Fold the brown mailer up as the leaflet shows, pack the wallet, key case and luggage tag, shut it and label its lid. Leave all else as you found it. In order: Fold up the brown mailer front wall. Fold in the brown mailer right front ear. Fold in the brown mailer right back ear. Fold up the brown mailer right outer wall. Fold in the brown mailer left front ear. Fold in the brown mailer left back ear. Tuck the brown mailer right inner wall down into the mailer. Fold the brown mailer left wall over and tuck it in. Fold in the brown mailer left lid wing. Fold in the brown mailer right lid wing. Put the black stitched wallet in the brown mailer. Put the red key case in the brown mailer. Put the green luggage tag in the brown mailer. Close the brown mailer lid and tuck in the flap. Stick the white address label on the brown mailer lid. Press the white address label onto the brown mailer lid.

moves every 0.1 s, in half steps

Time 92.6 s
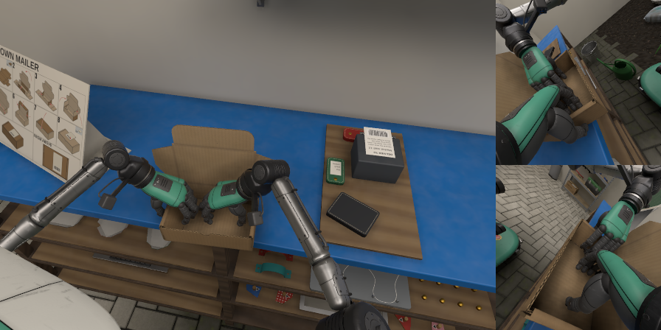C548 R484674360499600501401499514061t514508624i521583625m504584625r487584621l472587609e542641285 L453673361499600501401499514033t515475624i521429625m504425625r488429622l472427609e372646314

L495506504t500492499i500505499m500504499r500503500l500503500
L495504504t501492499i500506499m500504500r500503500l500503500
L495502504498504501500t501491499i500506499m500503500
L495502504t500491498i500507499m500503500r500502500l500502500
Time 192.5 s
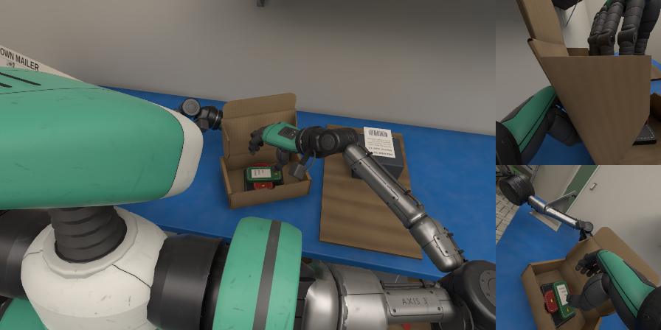C548 R509647387473594522427465559049t515515624i521580625m504580625r487580622l473581609e580616291 L505666415545586476413536468050t515486624i521420625m504421625r487420622l473418609e404650363

R506526493509500511500t500503500i500498500r500498500l500499500
R506522493t500507500i500496500m500498500
R504520494501500502500t500499500i500499500m500499500r500499500
R503520492501500502500
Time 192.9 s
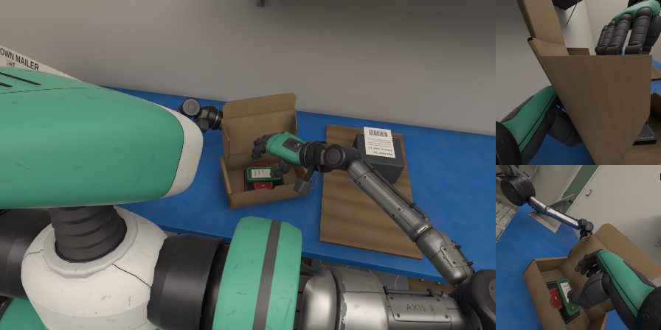C548 R510651386469591526429459557042t515520624i521577625m504578625r488578622l473581609e581614286 L505666415545586476413536468050t515486624i521420625m504421625r487420622l473418609e404650363

R503520492502500504500
R502520490t500497500i500503500m500502500r500502500l500502500
R502520486492500493500t500497500i500504500m500503500r500503500l500503500
R502518479484500479500t500497500i500503500
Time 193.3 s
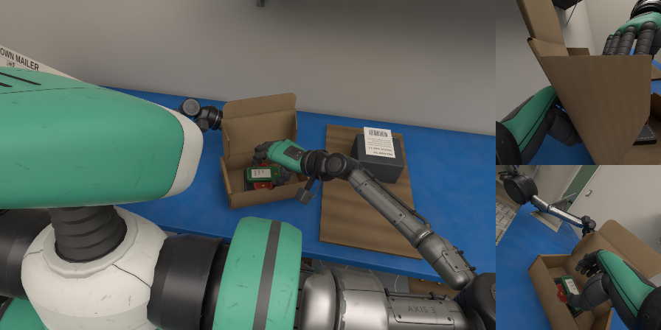C548 R511656384468591525429460557050t515515624i521580625m504579625r487580622l473582609e581613285 L505666415545586476413536468050t515486624i521420625m504421625r487420622l473418609e404650363

R502514481478500471500
R501516484474500468500
R500516491475500470500t500496500
R500516496477500473500t500494501
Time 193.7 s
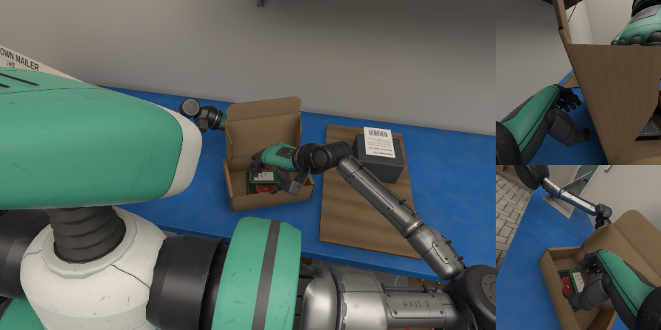C548 R511658380488599510423485562048t515518624i521581625m504581625r487581622l473583609e580617291 L504666415545586476413536468050t515486624i521420625m504421625r487420622l473418609e404650363

R501516497485502483500t500492501
R501514497t500491501
Rt499490501
R502496499t499496500
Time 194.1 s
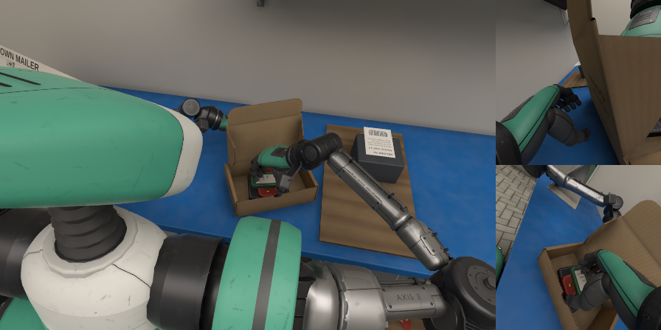C548 R512661379496600503423495563054t515511625i521581625m504581625r487581622l473583609e579620294 L505667415545586476413536468050t515486624i521420625m504421625r487420622l473418609e404650363

R500460500
R500426500
R497410499t500502500
R499422498t500503500
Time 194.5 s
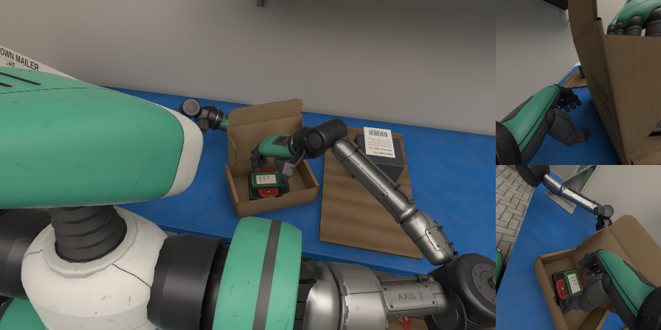C548 R512649379496600504423495563056t515510625i521581625m504581625r487581622l473583609e580618296 L505666415545586476413536468050t515486624i521420625m504421625r487420622l473418609e404650363

R499452498
hold
R500498500
hold
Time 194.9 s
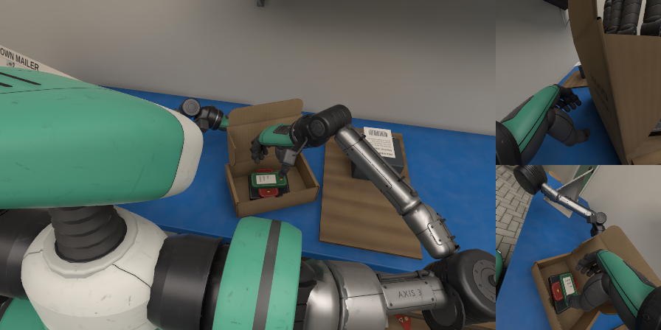C548 R512643379496600504423495563053t515512625i521581625m504581625r487581622l473583609e580617297 L505666415545586476413536468050t515486624i521420625m504421625r487420622l473418609e404650363

hold
hold
Re495518504
Re489538509
Re484550512
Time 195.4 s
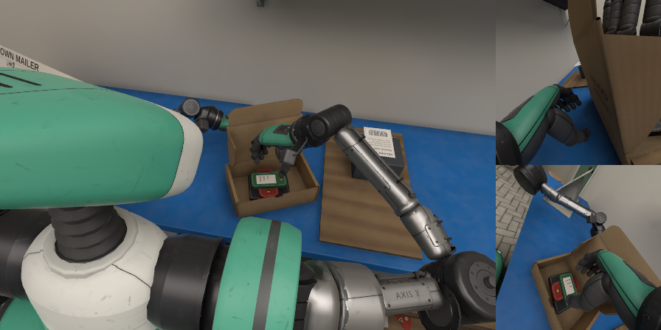C548 R512643379496600504422495563053t515512625i521581625m504581625r487581622l473583609e579621298 L505666415545586476413536468050t515486624i521420625m504421625r487420622l473418609e404650363

R498500501e481554511
Rt500501500i500499500m500499500r500499500l500499500e476556515
R499486503502498504500t500505500i500495500m500495500r500495500l500495500e476552515 L502500495
R502468508506498508500e484532512 L505500487
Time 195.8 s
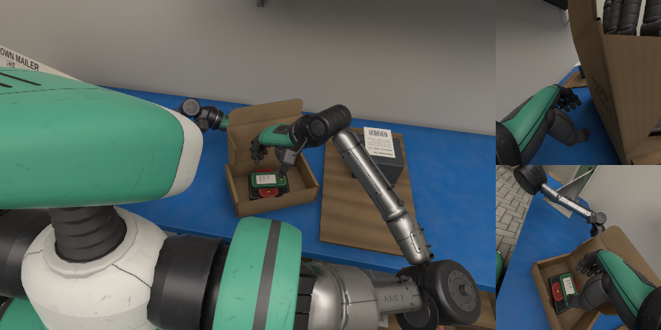C548 R512643380495600504422493563050t515513625i521579625m504579625r488580622l473582609e574631301 L505666414545586476413536468050t515486624i521420625m504421625r487420622l473418609e404650363

R501452511514500516500t500505500i500495500m500495500r500495500l500495500e494514496 L505500482
R501446511520500524500t500501500i500499500m500500501e500510480 L507500481e489502501
R501444511525500530500t500506499i500497500m500499500e498518472 L507500481e486498504
R501444511526500532500t500502500i500499500 L507500481e486498504
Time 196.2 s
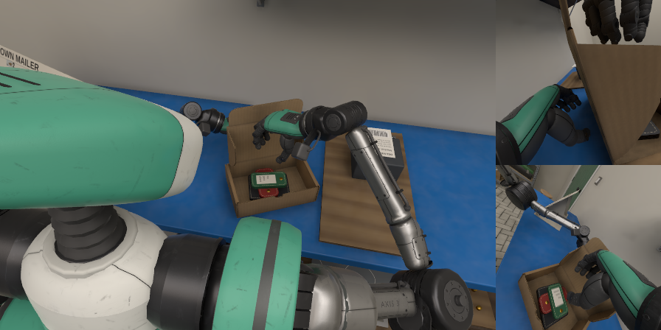C548 R512632383480597516425474561042t515518625i521575625m504576626r488575622l473577609e573634298 L506666411545586476413536468050t515486624i521420625m504421625r487420622l473418609e403651363

R501446511526500532500t500505499i500497499m500497499 L507500481e491500500
R500446509526500532500t500499500i500501500m500499500 L507498481
R500448509526500532500i500501500 L504500485
R498450510526500532500 L501500493
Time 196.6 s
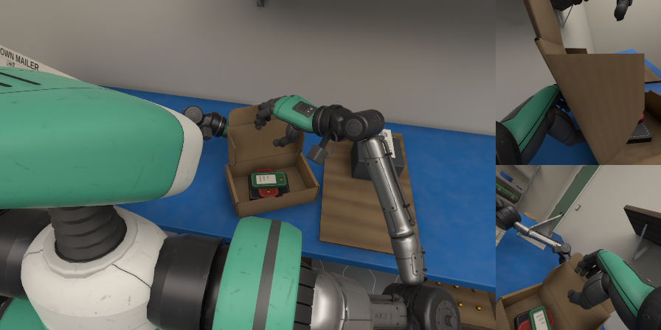C548 R511622385462587531432451555038t515521624i521574625m504574625r488575622l473577609e570641295 L507666408545586476413537468050t515486624i521420625m504421625r487420622l473418609e401651363

R497450512526500532500
R495452513526500532500
R497458517526500532500
R497464521526500532500
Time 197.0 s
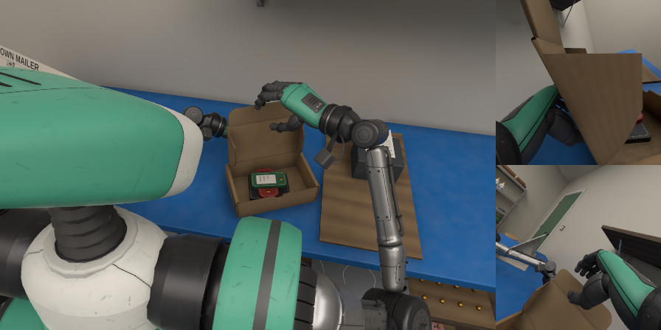C548 R510612388444570545446428544039t515520624i521574625m504574625r488575622l473577609e563651296 L507666407545586476413537468050t515486624i521420625m504421625r487420622l473418609e401651363

R497470526526500532500
R495476531526500532500
R495482533526500532500
R496488535526502532500
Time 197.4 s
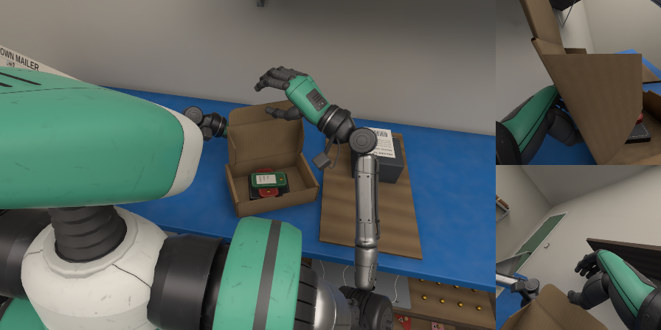C548 R509605394431547556464412529039t515519624i521574625m504574625r488575622l473577609e551660300 L507666407545586476413537468050t515486624i521420625m504421625r487420622l473418609e401651363

R496494535526500532500
R496498535526500532500
R494500536521500526500
R491500537514500516500
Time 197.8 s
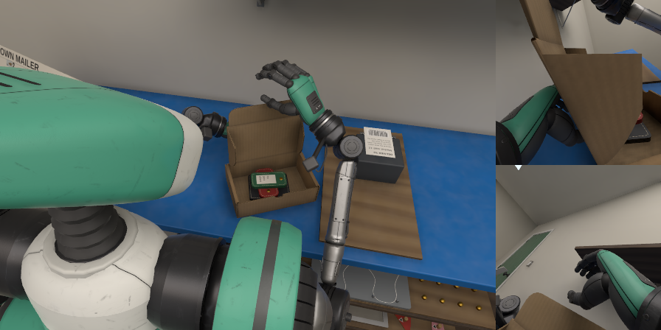C548 R508603402424518562487402511039t515519624i521574625m504574625r488575622l473577609e536667306 L507666407545586476413536468050t515486624i521420625m504421625r487420622l473418609e401651363

R490500540
R491500542
R492500530
R495500513
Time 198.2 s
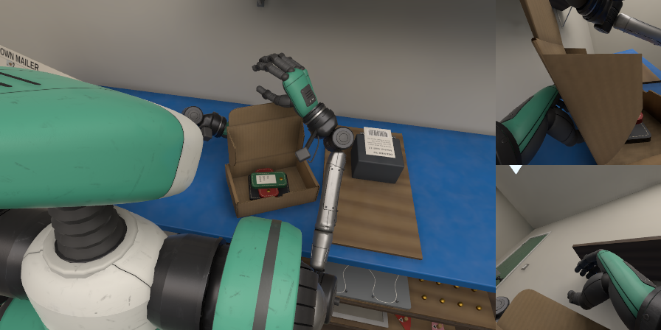C548 R506603409423514562489401509039t515519624i521574625m504574625r488575622l473577609e532666313 L507666407545586476413537468050t515486624i521420625m504421625r487420622l473418609e401651363

hold
hold
hold
R502508495
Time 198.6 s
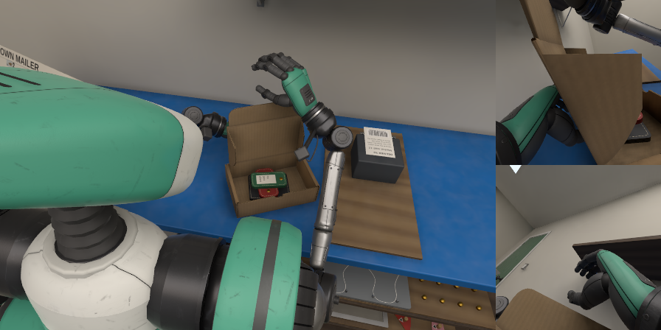C548 R506603410423514563489401509039t515519624i521574625m504574625r488575622l473577609e532666313 L507666407545586476413537468050t515486624i521420625m504421625r487420622l473418609e401651363

R504516489
R505516482
R507510477
R506508475
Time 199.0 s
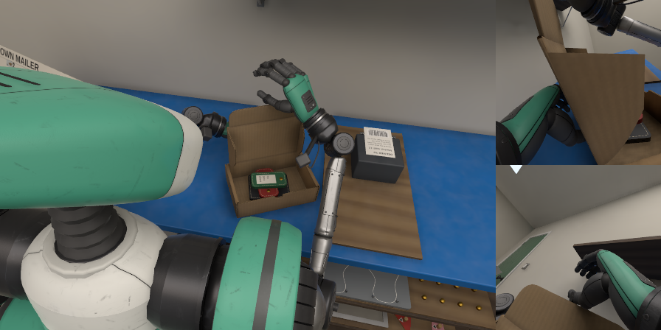C548 R507605407423514563489401509037t515522624i521574625m504574625r488575622l473577609e532668310 L507666407545586476413537468050t515486624i521420625m504421625r487420622l473418609e401651363

R505510473
R506514471t500496500
R507518468t500495500
R508524465t500493501
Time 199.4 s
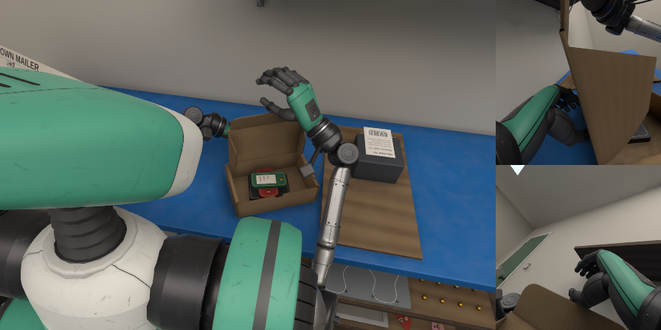C548 R508607401424514563489401509034t515524624i521574625m504574625r488575622l473577609e532669304 L507666407545586476413537468050t515486624i521420625m504421625r487420622l473418609e401651363

R510530465t501491501
R511538462t501490501
R510544460501500502500t500489501
R509548463t500489500e478512448
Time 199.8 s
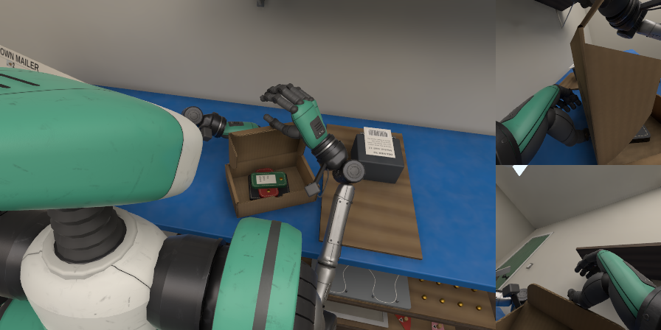C548 R510612394424515563488401509037t516522624i521574625m504574625r488575622l473577609e529672296 L507666407545586476413537468050t515486624i521420625m504421625r487420622l473418609e401651363

R508546470500500500500t499491500e486508456
R511540486491500491500
R513532500485500483500
R512520508486498484500t498496500
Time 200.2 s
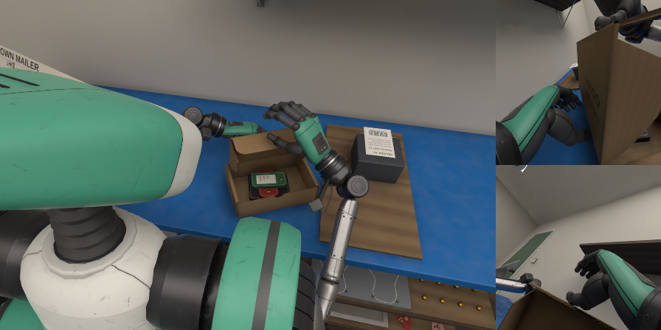C548 R512621389425522562483402514042t517517625i521574625m504574625r488575622l473577609e531672289 L507666407545586476413537468050t515486624i521420625m504421625r487420622l473418609e401651363

Rt498497500
R503504503499500498500t497497500
Rt497497500
Rt497497500
